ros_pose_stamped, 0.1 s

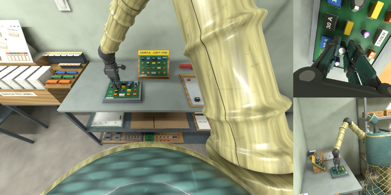R 687 166 64, 0 -1 -100, -100 7 0, 18. Base. Camera 128 -6 554, 65 -5 -76, -7 -100 0
pose: {position: {x: 0.6867, y: 0.1658, z: 0.0639}, orientation: {x: 0.680, y: -0.733, z: 0.003, w: 0.006}}
gripper: {position: 0.0182}
base: {forward: 0.0000, left: 0.0000, turn_left: 0.000}

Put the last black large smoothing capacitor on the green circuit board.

pose: {position: {x: 0.6869, y: 0.1657, z: 0.0633}, orientation: {x: 0.680, y: -0.733, z: 0.002, w: 0.004}}
gripper: {position: 0.0003}
base: {forward: 0.0000, left: 0.0001, turn_left: 0.000}
